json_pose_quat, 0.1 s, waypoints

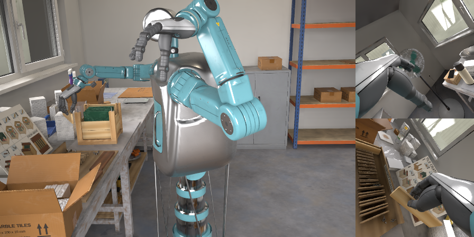R 508 -432 245, 8 -3 -100, 94 35 6, 4, tips 15 37 124, 23 57 126, 7 57 125. L 215 563 571, 40 32 -86, -57 -64 -51, 96, tips 15 12 123, 21 -106 124, 4 -106 125. Base. Camera 309 1302 666, -19 -94 -27, -98 21 -3
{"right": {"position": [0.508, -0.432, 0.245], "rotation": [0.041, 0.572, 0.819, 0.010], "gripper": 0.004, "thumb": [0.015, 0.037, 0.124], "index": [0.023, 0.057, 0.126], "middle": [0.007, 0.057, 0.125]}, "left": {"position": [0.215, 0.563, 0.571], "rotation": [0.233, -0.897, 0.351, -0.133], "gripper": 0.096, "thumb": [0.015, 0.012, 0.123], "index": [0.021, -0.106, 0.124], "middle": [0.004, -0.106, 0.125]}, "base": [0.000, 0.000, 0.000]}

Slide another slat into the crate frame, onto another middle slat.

{"right": {"position": [0.503, -0.470, 0.257], "rotation": [0.046, 0.606, 0.794, 0.006], "gripper": 0.000, "thumb": [0.017, 0.050, 0.120], "index": [0.023, 0.051, 0.124], "middle": [0.006, 0.051, 0.123]}, "left": {"position": [0.216, 0.563, 0.571]}, "base": [0.000, 0.001, 0.000]}
